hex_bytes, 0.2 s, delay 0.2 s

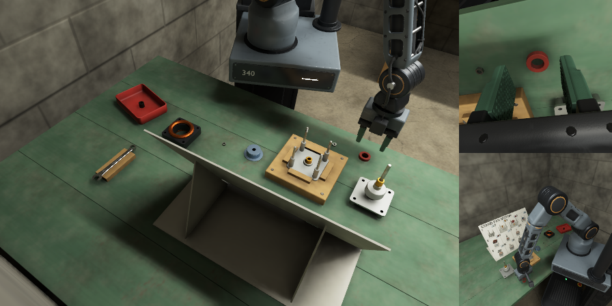R 379 607 598, 0 100 -1, 84 0 -55, 50. Base. Camera 1465, 1 74 67, 100 -1 0

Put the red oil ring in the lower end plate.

7AC800909800800800874800800800
